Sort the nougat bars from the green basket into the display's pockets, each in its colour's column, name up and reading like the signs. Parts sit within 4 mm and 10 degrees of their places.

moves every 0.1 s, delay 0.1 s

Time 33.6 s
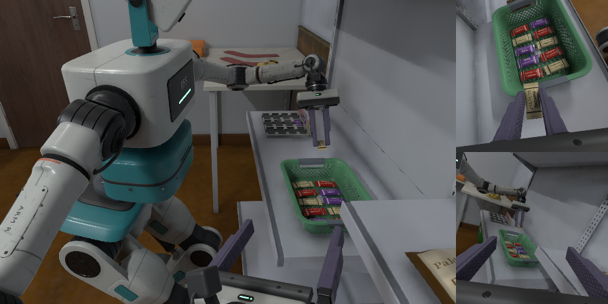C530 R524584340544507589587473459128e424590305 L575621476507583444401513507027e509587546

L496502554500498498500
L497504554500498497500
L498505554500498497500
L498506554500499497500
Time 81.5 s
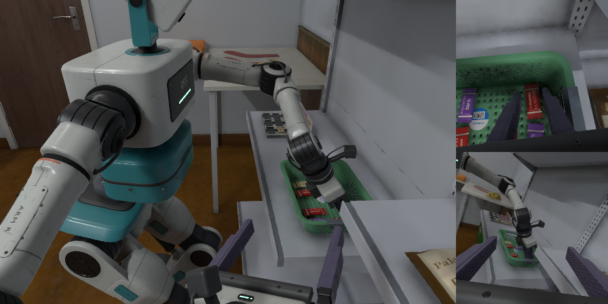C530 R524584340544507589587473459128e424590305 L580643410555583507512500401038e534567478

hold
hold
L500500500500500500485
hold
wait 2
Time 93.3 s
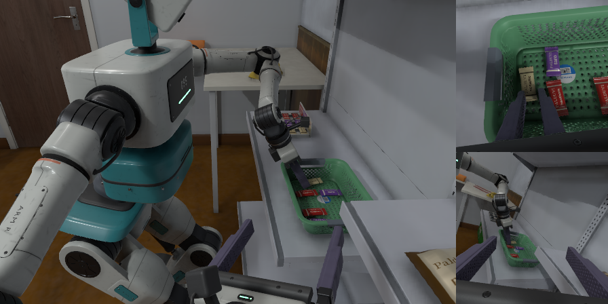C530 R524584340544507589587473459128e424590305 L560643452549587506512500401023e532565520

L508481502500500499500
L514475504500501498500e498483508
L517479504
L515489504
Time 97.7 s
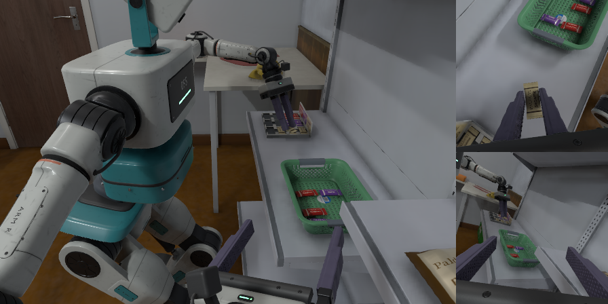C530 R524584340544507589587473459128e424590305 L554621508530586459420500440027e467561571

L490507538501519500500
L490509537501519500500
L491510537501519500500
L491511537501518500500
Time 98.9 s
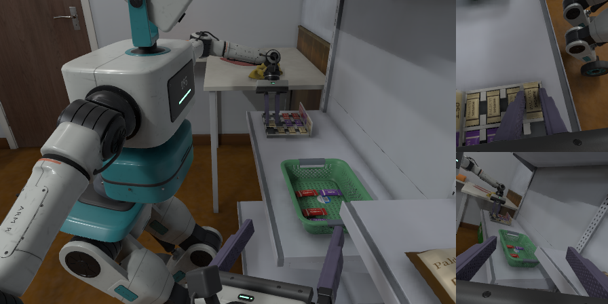C530 R524584340544507589587473459128e424590305 L545635546500586449400500500027e472561570

L499507499
L499514498
L499515498
L499513500
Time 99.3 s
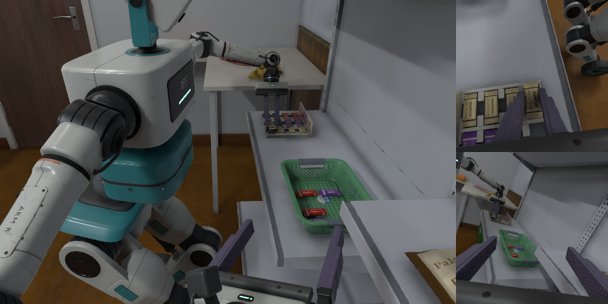C530 R524584340544507589587473459128e424590305 L544638545500586449400500499027e472561570

L500509500
L500506500500500500514
L500504500500500500505
hold
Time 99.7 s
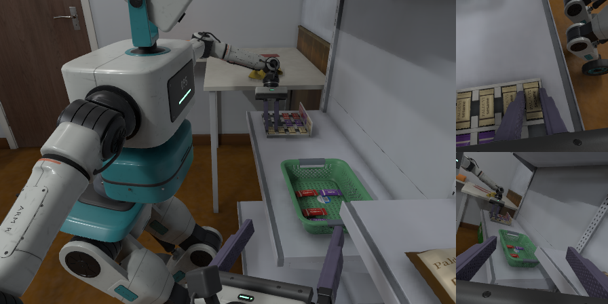C530 R524584340544507589587473459128e424590305 L544642545500586449400500499027e473561570

hold
L500499500
hold
hold
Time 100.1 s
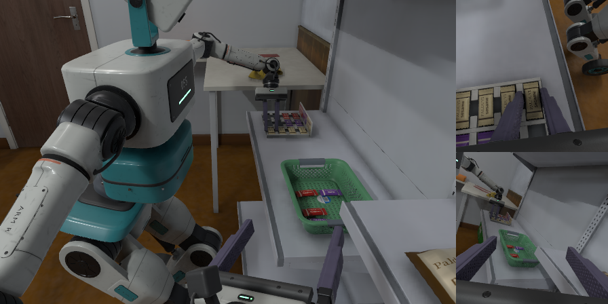C530 R524584340544507589587473459128e424590305 L544642545500586449400500499032e473561570

hold
L500493500
L500484498500499500500
L502479487500495500500
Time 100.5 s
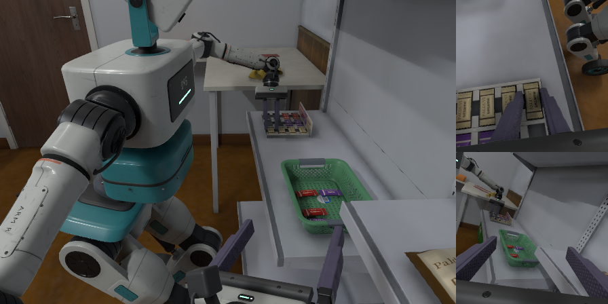C530 R524584340544507589587473459128e424590305 L544640545500586449400500499032e473561570

L503478476501490500500
L505480468502486500500e482504501
L506484464502483500506e485504501
L506488463502482501500e491503500
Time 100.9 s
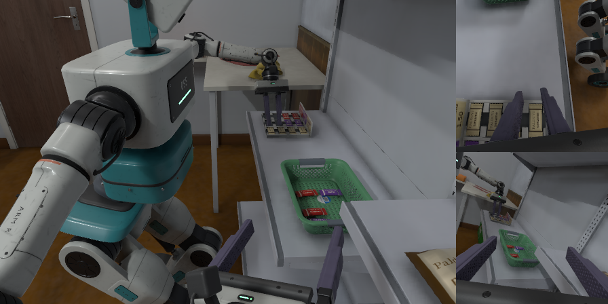C530 R524584340544507589587473459128e425590305 L546631534509587452402500482032e466562571

L505490462502481501500
L506491462502481501500
L506492461502481501500
L506494461501481502500
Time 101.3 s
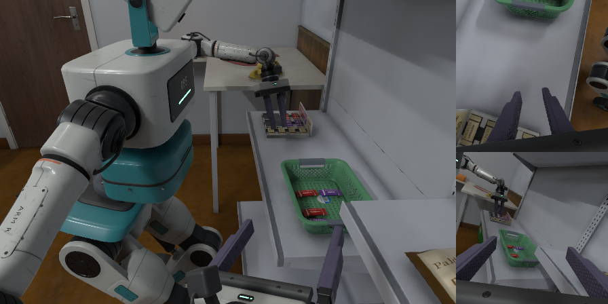C530 R524584340544507589587473459128e425590305 L548627517521589460411501455038e464562571

L506495461501481502500
L506496461501482502500
L506497461501482502500
L506497461502481502500
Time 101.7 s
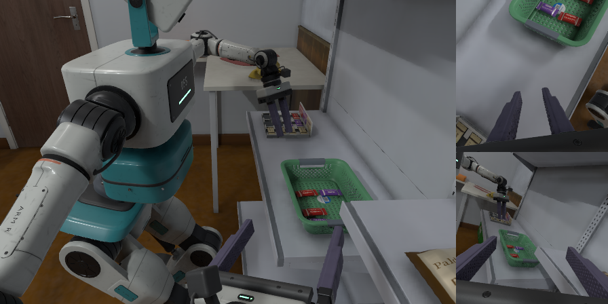C530 R524584340544507589587473459128e424590305 L551625499528591470427500432038e474560570

L506498461502481502500
L506499461501481502500e550487478
L506500461500481502500
L506500461501481502500
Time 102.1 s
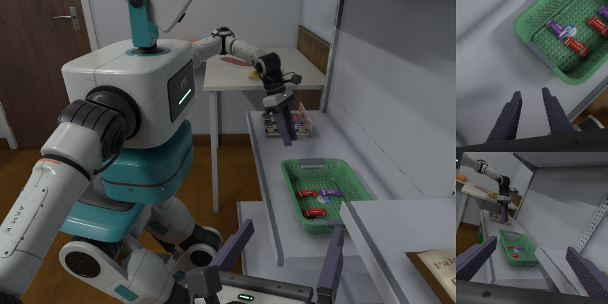C530 R524584340544507589587473459128e424590305 L553624482532593481449500414038e494556563

L506501461501481503500
L506501461500481503500
L506502461500481503500
L506503461500481503500
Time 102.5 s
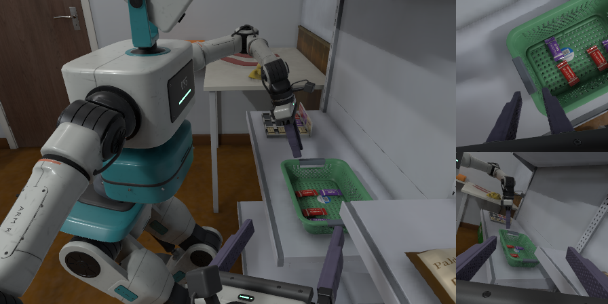C530 R524584340544507589587473459128e424590305 L556624464532594492476500403038e516552545

L506505461500481502500e531496449
L506508462500482502500e525498452
L506512465499483502500
L504518473499487502500
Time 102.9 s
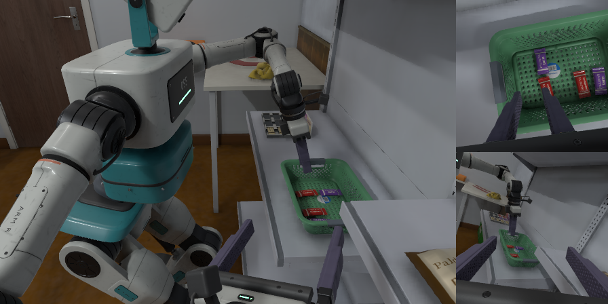C530 R524584340544507589587473459128e424590305 L558627447529596501504500400038e530550523

L503520482499492501500
L502512492
L500504498500499499500
L500500500
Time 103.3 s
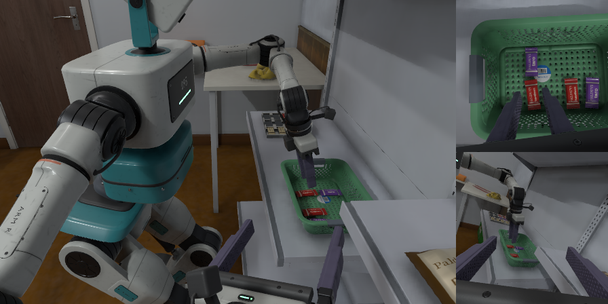C530 R524584340544507589587473459128e424590305 L560634441527596504515500401038e534555512

hold
L500501500
L500510500499501501500
L500519501
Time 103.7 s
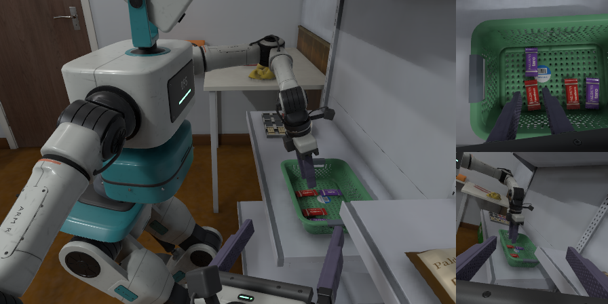C530 R524584340544507589587473459128e424590305 L559634441528596504515500401038e534555511

L500521501
L500517500
L500513500
L500508500
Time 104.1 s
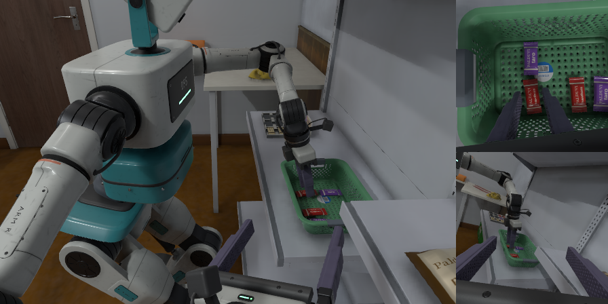C530 R524584340544507589587473459128e424590305 L559643441527596504515500401038e535559511

L500504500
hold
hold
L500500500500500500485
hold
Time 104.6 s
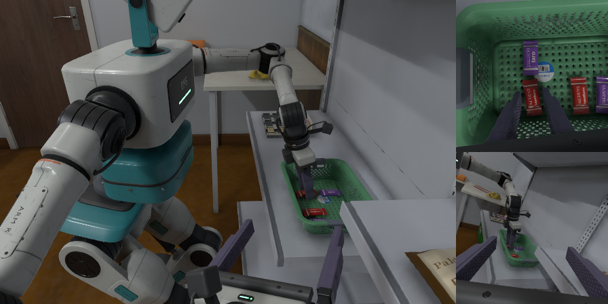C530 R524584340544507589587473459128e424590305 L560644441527596503515499401038e535560511

hold
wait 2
L499500500500500500495
hold
L500500500
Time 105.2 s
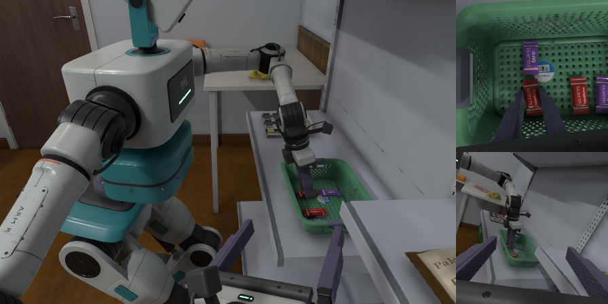C530 R524584340544507589587473459128e424590305 L559644441527596503515499401027e535560511

hold
L500499500
L500492500
L500483501500501500500
L500472506500504500500
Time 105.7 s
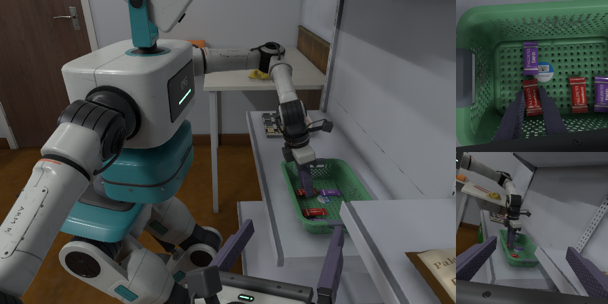C530 R524584340544507589587473459128e424590305 L559642441527596503514499401027e535560511

L500464513500507500500e493477520
L499465526500512500500
L498471538501516500500
L498479546501517501500
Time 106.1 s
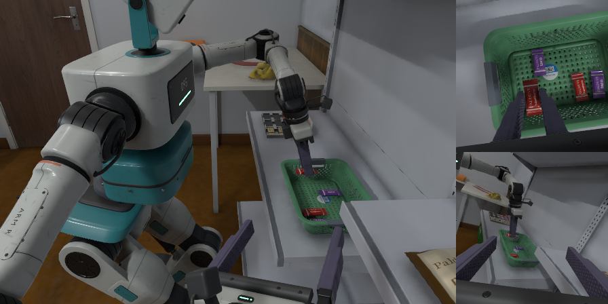C530 R524584340544507589587473459128e425591305 L559627450528596499500499400027e531552521

L498486549500517501500
L499491551500517500500
L498494552501517500500e459503546
L498497552501517500500e456504541
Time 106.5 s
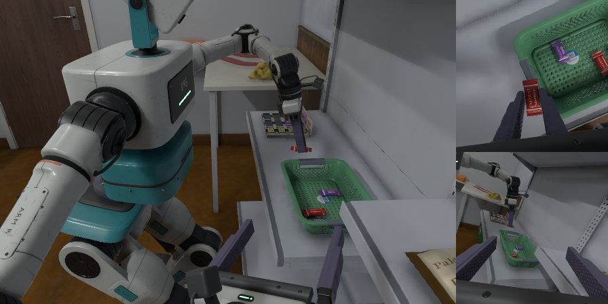C530 R524584340544507589587473459128e425590305 L559621472527596492473499404027e517551545

L498499551500517500500
L499500552501518501500
L499500552501518500500
L498501552501517500500
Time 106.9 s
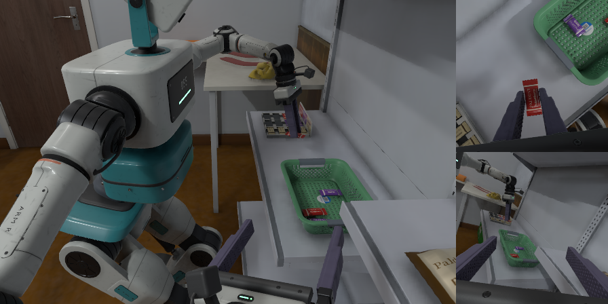C530 R524584340544507589587473459128e424590305 L558621495523596485449499414027e497554561

L498502552501517500500
L498502552501518500500
L498502552500518500500
L498503552500518500500
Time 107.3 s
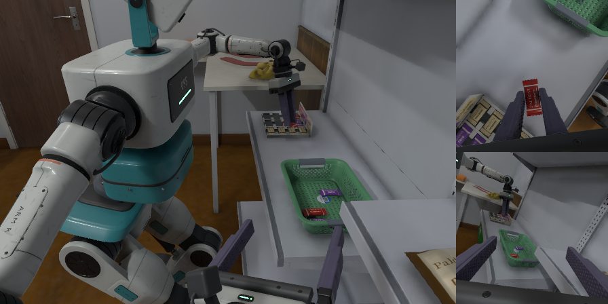C530 R524584340544507589587473459128e424590305 L557621518519596479428499431027e481558568

L499504552501518500500
L499505552501518500500
L498505552501518500500
L498506552501518500500
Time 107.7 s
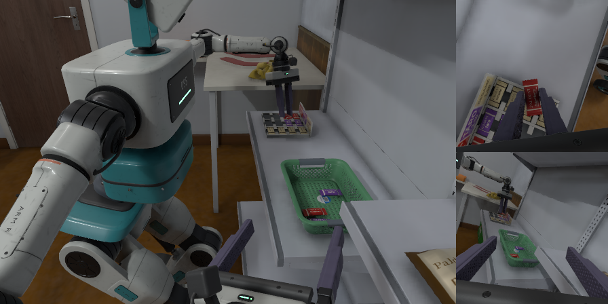C530 R524584340544507589587473459128e424590305 L557623541512596475412499453027e474559570

L498508552501518500500
L499509552501518500500
L499511551502518499500
L499513551502518499500
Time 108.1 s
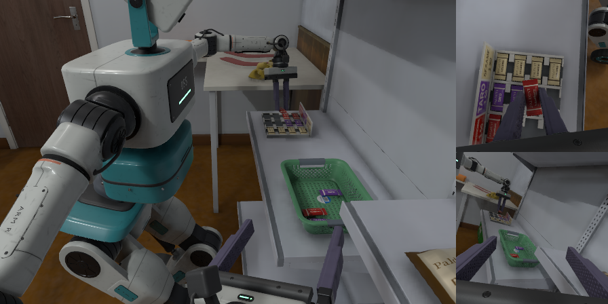C530 R524584340544507589587473459128e424590305 L556627564505596472402499478027e478559569

Re500500500 L498515549501516500500e531497490
L499517537501511500500
L501515525502506500500
L500511513502503500500
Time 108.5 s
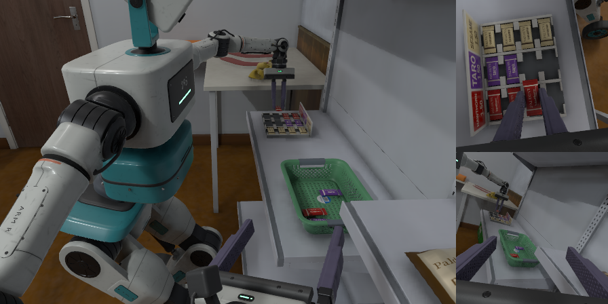C530 R524584340544507589587473459128e424590305 L555633583500596471400500498027e490559565

hold
hold
hold
hold
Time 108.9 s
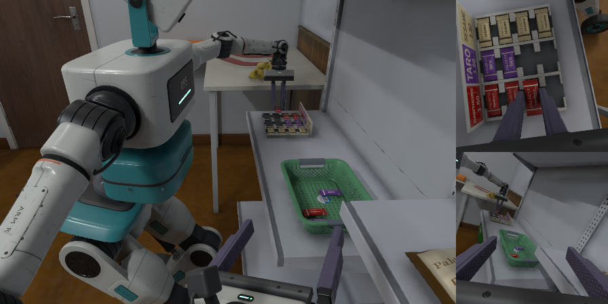C530 R524584340544507589587473459128e424590305 L556635585500596473400500500027e493560563

hold
L499508499
L498516499500499501500
L499516499
L500513500
